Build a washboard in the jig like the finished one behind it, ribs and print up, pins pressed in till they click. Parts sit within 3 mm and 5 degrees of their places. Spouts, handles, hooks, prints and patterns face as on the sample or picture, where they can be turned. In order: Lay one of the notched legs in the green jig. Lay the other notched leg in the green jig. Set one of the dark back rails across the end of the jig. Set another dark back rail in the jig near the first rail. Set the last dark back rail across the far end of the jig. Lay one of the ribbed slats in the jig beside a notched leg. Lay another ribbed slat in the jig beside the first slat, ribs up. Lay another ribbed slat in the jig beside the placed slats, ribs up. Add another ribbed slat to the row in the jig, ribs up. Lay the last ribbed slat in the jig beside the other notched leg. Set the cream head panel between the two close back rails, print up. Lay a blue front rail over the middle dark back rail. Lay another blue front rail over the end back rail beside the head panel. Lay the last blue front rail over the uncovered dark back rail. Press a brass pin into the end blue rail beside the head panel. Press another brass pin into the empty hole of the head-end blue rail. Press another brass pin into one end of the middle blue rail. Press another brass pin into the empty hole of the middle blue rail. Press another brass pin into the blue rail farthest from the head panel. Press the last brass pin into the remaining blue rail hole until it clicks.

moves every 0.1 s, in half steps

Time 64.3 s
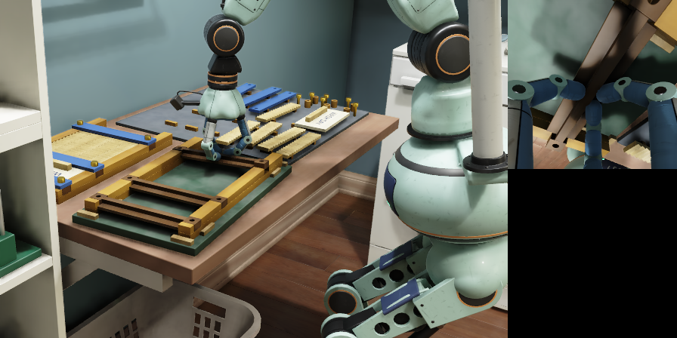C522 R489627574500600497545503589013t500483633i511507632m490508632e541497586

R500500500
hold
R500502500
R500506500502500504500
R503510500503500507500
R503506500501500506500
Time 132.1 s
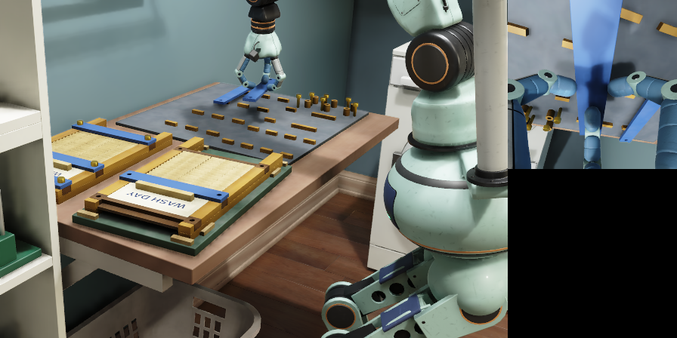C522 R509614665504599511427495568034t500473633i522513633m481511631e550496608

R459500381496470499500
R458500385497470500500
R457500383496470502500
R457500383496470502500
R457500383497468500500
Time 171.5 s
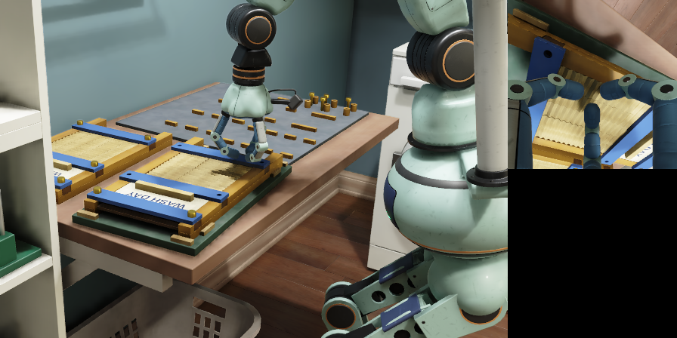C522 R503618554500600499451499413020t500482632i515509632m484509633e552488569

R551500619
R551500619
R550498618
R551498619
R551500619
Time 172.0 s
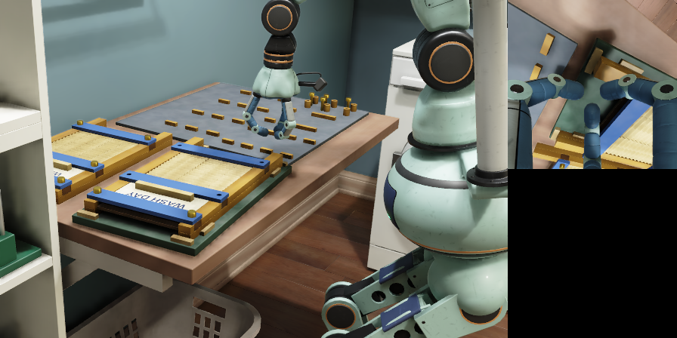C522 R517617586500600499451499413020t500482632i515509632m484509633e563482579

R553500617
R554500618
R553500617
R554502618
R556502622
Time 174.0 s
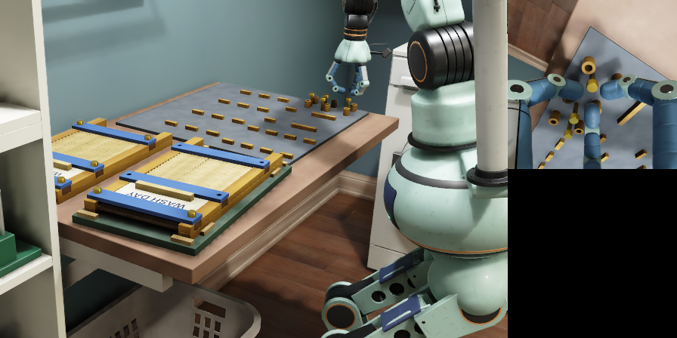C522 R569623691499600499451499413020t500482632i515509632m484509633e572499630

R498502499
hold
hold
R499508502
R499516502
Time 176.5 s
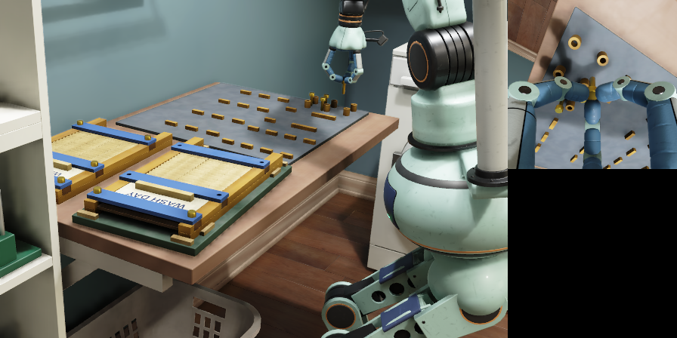C522 R563612683499600500451500413008t500487633i511506633m490506633e571493621

R428478411
R421490404
R419498402
R419500402
R419500400
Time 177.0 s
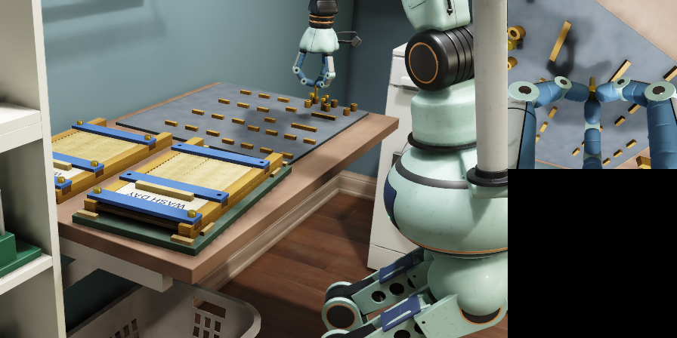C522 R541610657500600500451500413008t500487633i511506633m490506633e566486603

R419500400499500502500
R420502401
R419500402
R418500401498500503500
R418500401
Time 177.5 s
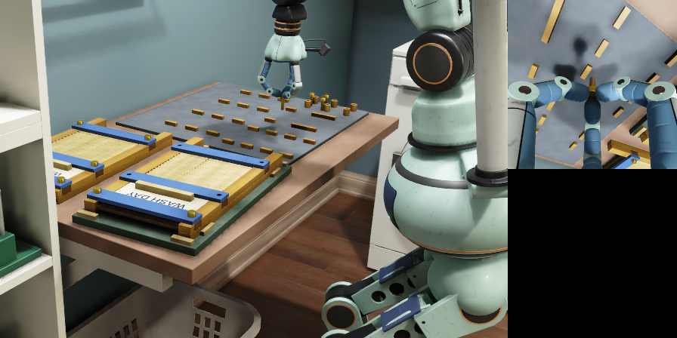C522 R520610630499600500451500413008t500487633i511506633m490506633e563484591

R417502398
R418502401
R418502401
R417500398
R419500400
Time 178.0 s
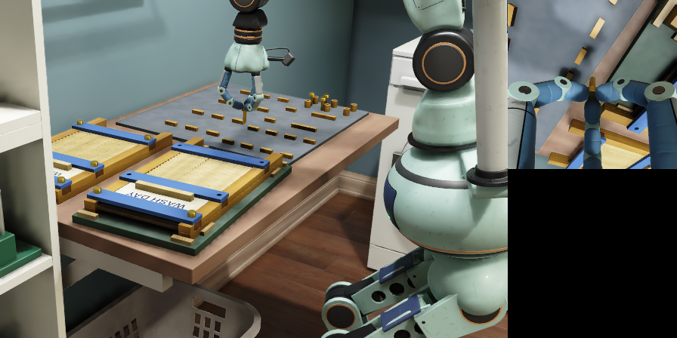C522 R498610603500600501451500413008t500487633i511506633m490506633e557486585

R419502400
R418502401
R417502398498500503500
R419502400
R420502401
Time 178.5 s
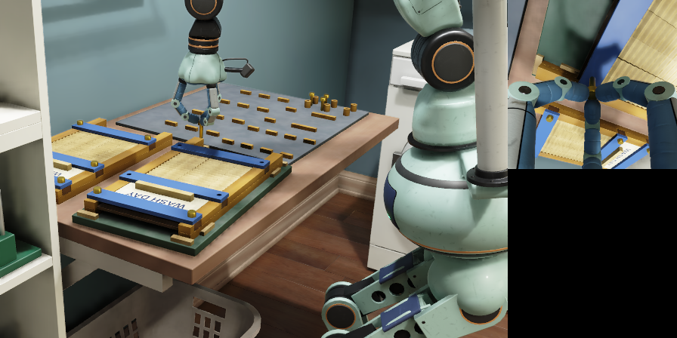C522 R476610576499600500451500413008t500487633i511506633m490506633e545492578

R419502402
R419502402
R421502404
R424504406
R430508412
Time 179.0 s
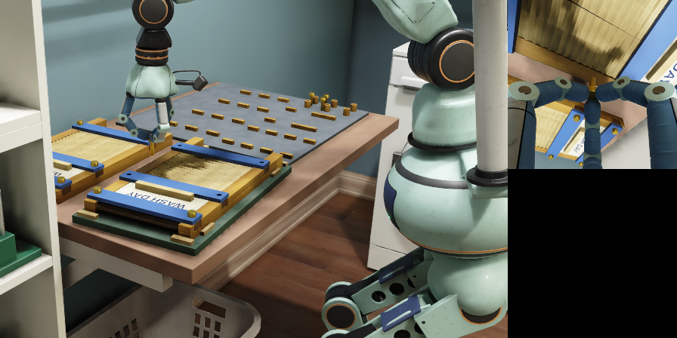C522 R455611550499600500451500413008t500487633i511506633m490506633e530504567

R443516428
R459520450
R480518476
R493512493
hold
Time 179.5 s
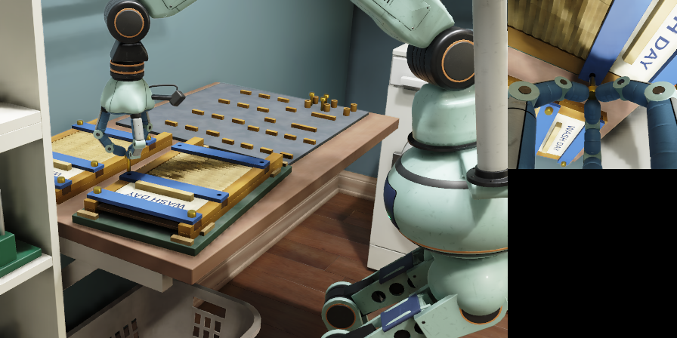C522 R447615541498600500451499413008t500487633i511506633m490506633e523514561

R500502500499500502500
Rt500506495i493494494m507495494
hold
hold
R499502502500500497500
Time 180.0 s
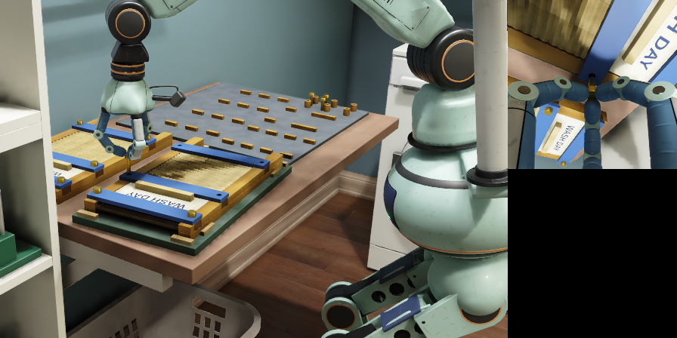C522 R447615541498600499451499413008t500487633i511506633m490506633e523513562

R499504502
R500510500500500497500
R500512500
R502510501
R502506501
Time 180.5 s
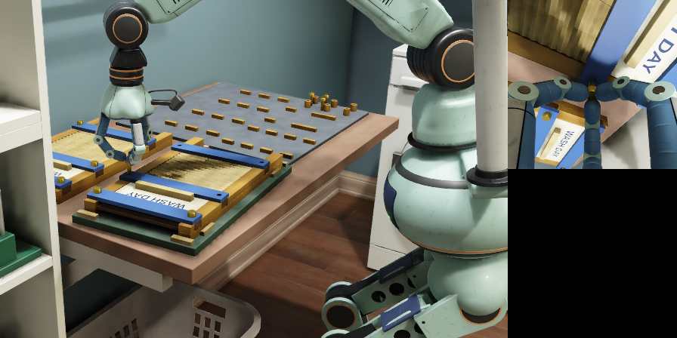C522 R447617541500600499451499413009t500487633i511506633m490506633e522515561

R502508501
R500510500
R500508500
hold
hold
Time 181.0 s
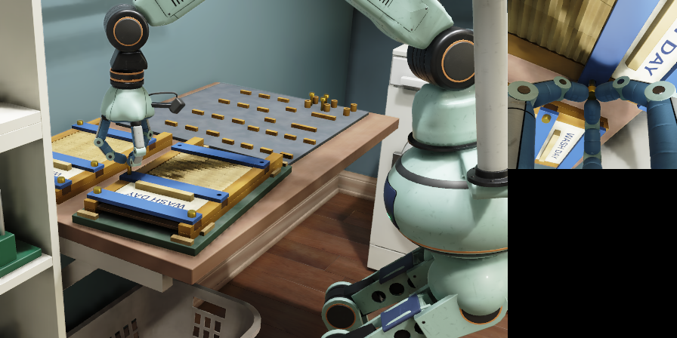C522 R447618541500600499451499413009t500487632i511506633m490506633e521516561

R500514500t500508495i492494494m508494494
R500524500t500511493i487492490m512491490
R500532500t500512492i486491489m513491489
R500534500
R503540500i484491488m515491487
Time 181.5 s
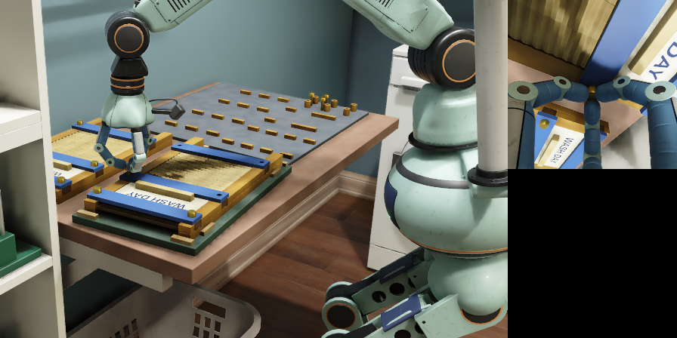C522 R447622541499600499451499413009t500487632i511506632m490506632e520517561

R503544500t500513492i483491487m517490486
R502530501
R502526501t500514491i481489485m519489484
R500518500t500515491
R500508500
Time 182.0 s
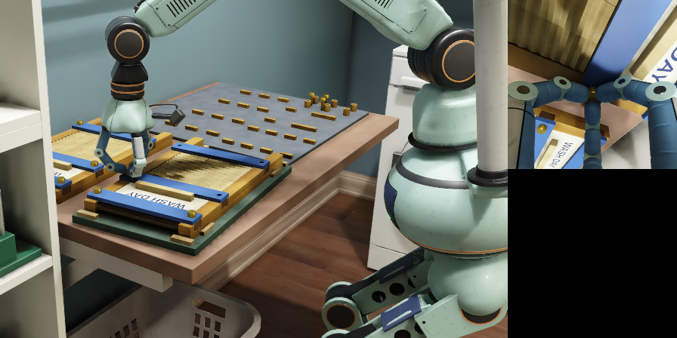C522 R447623541499600499451499413009t500487631i511506631m490506632e520518561

R500500500i480489484
R500494500
R500494500t500514490i481489484
Rt500512491i483490485m517490485
Rt500511492i485491487m515491487
Rt500510492i486491488m514491488
R500498500t500509494i487492490m512492490
R500508500t500508494i488493490m512493490
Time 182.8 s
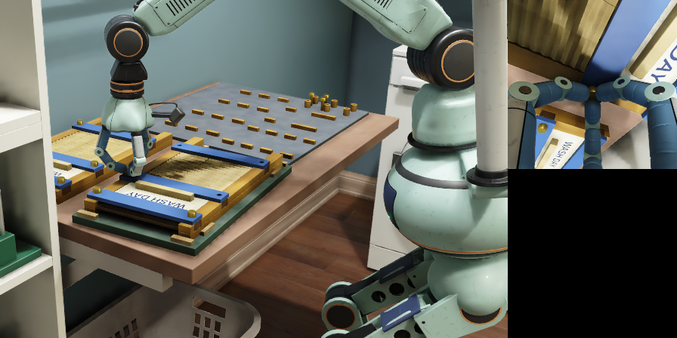C522 R447623541500600499451499413008t500488633i511506633m490506633e520518561

R500518500t500506495i491495493m509494493
R500510500t500502499i497498498m503498498
R500502500t500499501i501501501m499501501
R502500501t500497501i503502501m497502501
R502498501t500496500i504502500m496502500
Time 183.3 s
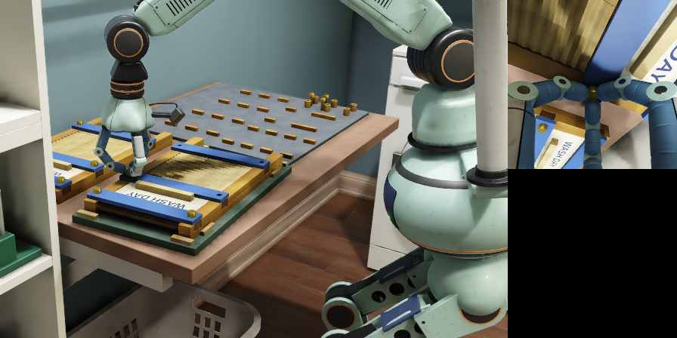C522 R447623541500600499451499413012t500486633i512507633m489507633e520518561

R502488501i503502500
R504478505t500497500i503502500m496502500
R519474528i502501500
R537478555500498500500m498501500
R555486582500496500500
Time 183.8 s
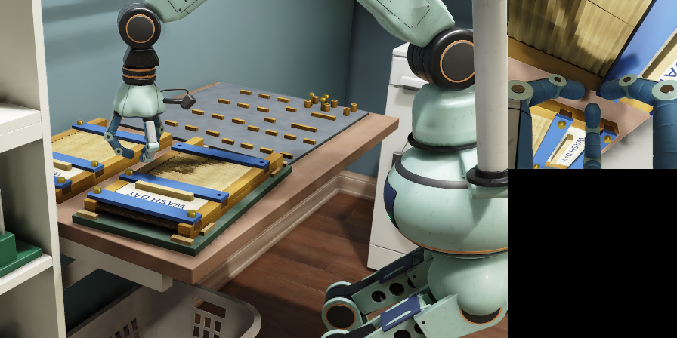C522 R453618550499600499452499412020t500482633i516509633m484509633e524511565

R568492601
R574496610501496498500
R576498611501496498500
R574500607501496498500
R576500611
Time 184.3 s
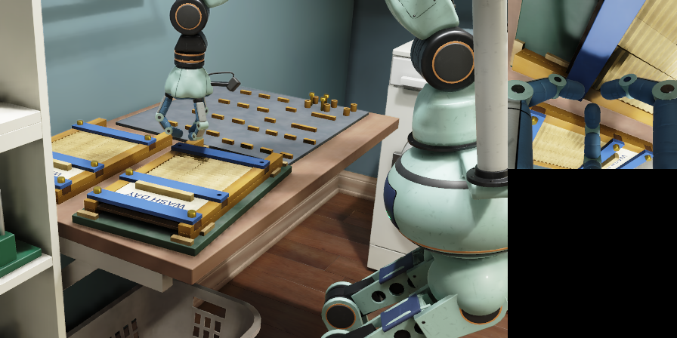C522 R474617579499600499455498411020t500482633i516509633m484509633e537498578

R573500609501496498500
R576500611
R574500610501496498500
R574500610
R574500610503496500500
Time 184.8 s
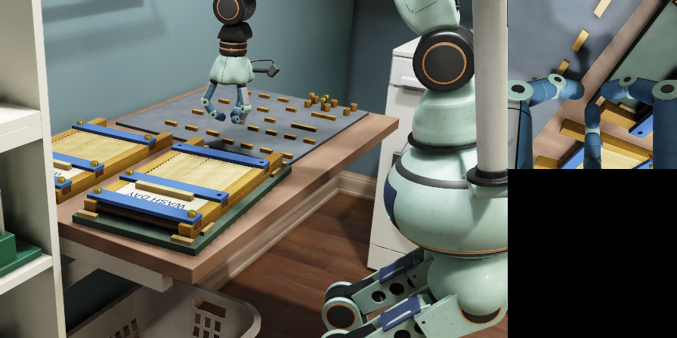C522 R494617609499600498458498409020t500482633i516509633m484509633e548491588

R574500610
R574500610501498498500
R573500609501496498500
R574500610
R576500611502496497500
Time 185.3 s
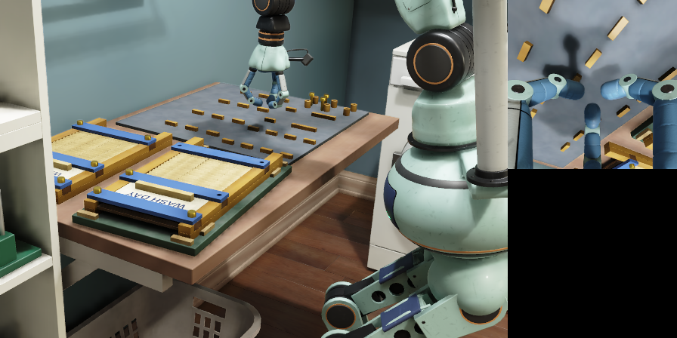C522 R515617639499600498461498408020t500482633i516509633m484509633e555489598

R575500613
R575502613501496498500
R573502612503496500500
R575500613503496500500
R576500611
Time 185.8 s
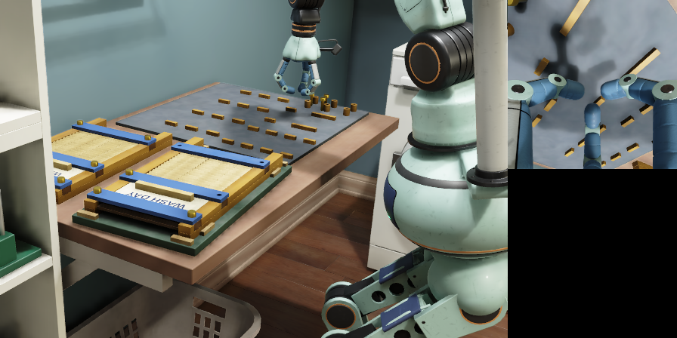C522 R536617669499600499464499407020t500482633i516509633m484509633e559493612

R576502611501496498500
R569506607
R565510599501498498500
R553518581501498498500
R539524556503498500500
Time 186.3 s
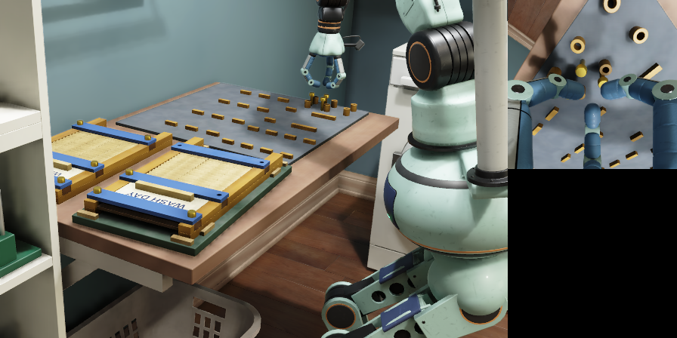C522 R553620695499600499467498406020t500482633i516509633m484509633e565501630

R520524531
R505516511
R499508502
hold
hold
hold
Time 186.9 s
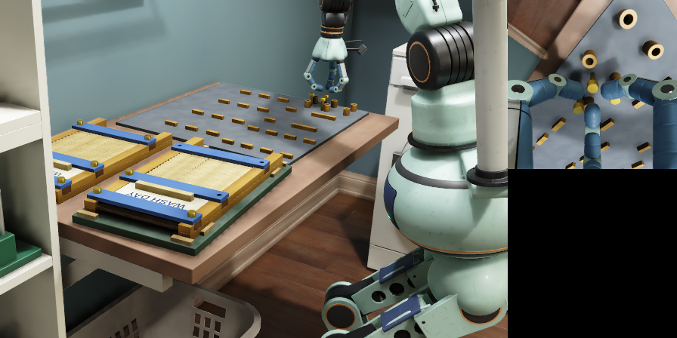C522 R555623697499600500467500406020t500482633i516509633m484509633e566504633

R500508500
R500516500
R498518499
R498514499t500506500i495497500m505497500
R501508498
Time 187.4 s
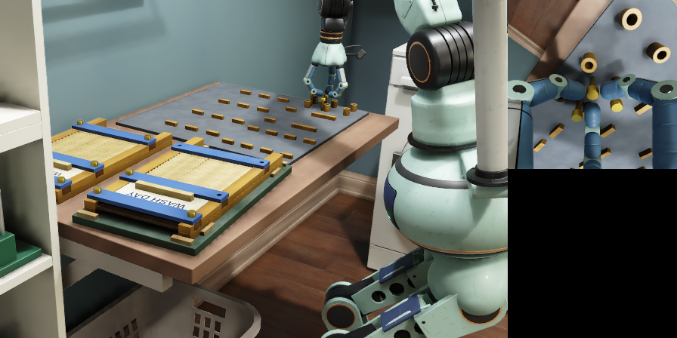C522 R555627697500600500467500406016t500485633i514508633m486508633e565505635

R500504500
R500502500t500504500i495497500m504497500
Rt500501499i497498498m503498498
Rt500503497i495498496m505497496
Ri496498496
Rm504498497
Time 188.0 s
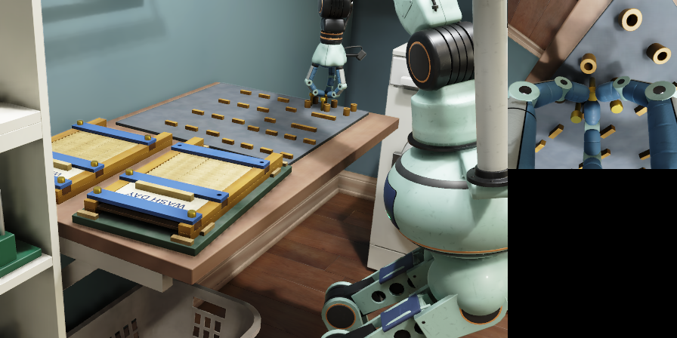C522 R555627697499600500467500406009t500488632i511506632m489506633e565505635

Ri495498497m505498497
Ri495497496m506497496
Rt500504498i494497496
R500498500t500504497m507496495
R500486500i493497495
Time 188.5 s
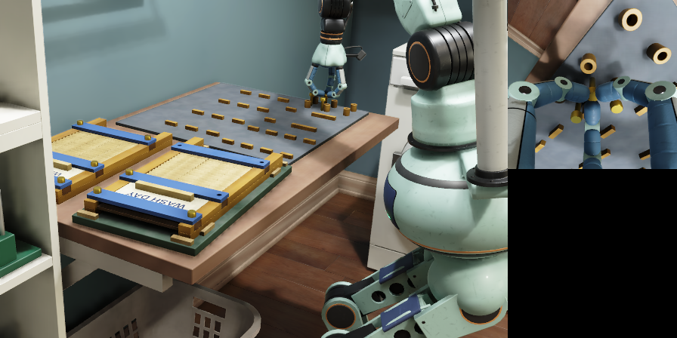C522 R555627697499600500467500406009t500488632i511506632m489506632e565505635

R500472500
R498460499
R497452493
R488446465
R475448434
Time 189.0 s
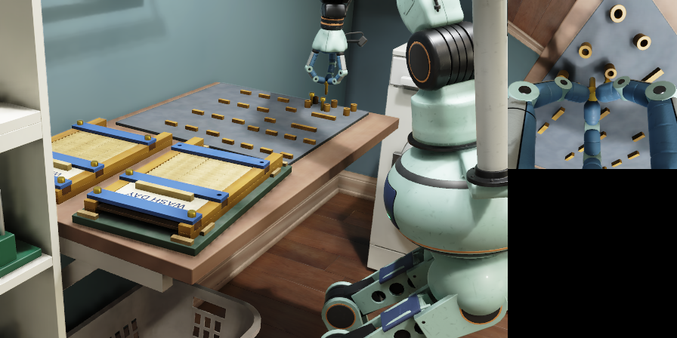C522 R554616694499600500467500406009t500488632i511506632m489506632e566499628

R464462404
R458480385
R457492380
R455498379
R454500378497500500500
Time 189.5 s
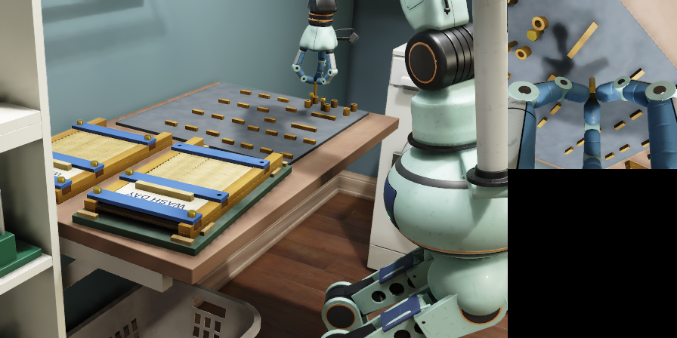C522 R543610664500600501467501406009t500488632i511506632m489506632e565487606

R455500376
R455500376
R454500378
R454500378
R454500378
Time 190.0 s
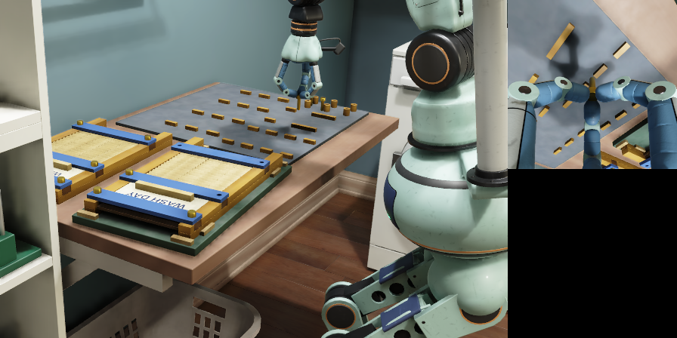C522 R530610630500600500467500406009t500488632i511506632m489506632e568482588

R453500375
R453500375496500502500
R452500376
R454500378
R453500375
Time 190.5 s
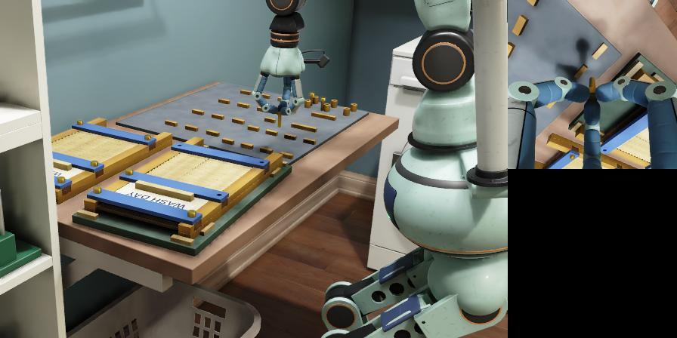C522 R518610597500600500467500406009t500488632i511506632m489506632e570480580

R453500375
R453502375
R452502374
R453502375
R454502373
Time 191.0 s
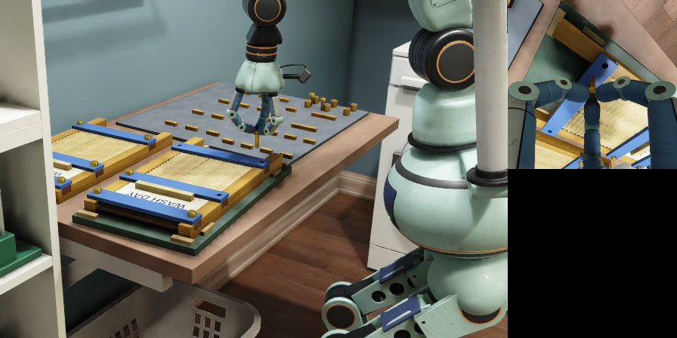C522 R506610564500600500467500406009t500488632i511506632m489506632e562483575

R454502373496500502500
R454502378
R454504380
R458508388
R466516406
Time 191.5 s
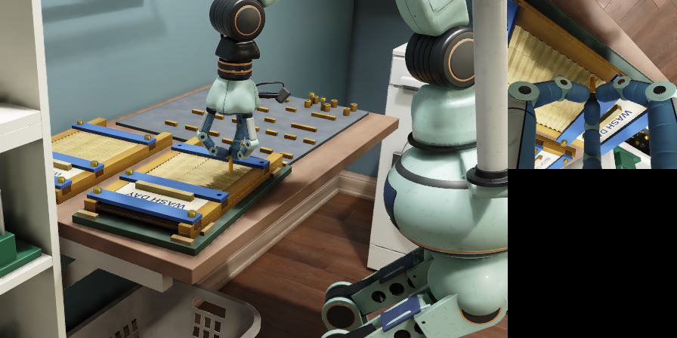C522 R494611531499600500467499406009t500488632i511506632m489506632e550490563

R475520431497500500500
R486518464t500504498i494496496
R496514488
R500508500
R499504502
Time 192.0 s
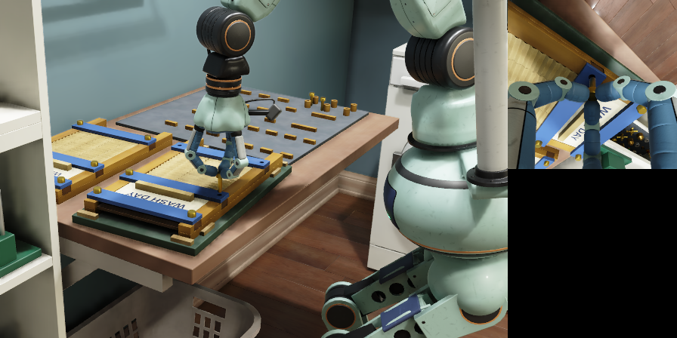C522 R491615522499600499467499406009t500488632i511506632m489506632e544494557

hold
hold
R500502500
R498504499503500500500
R498510499504500501500
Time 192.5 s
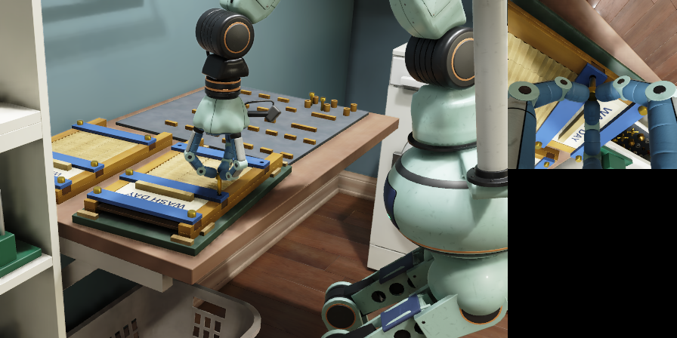C522 R490616522499600500467500406009t500488632i511506632m489506632e544494557

R500512500
R500510500
R501506498
R501508498
R500510500
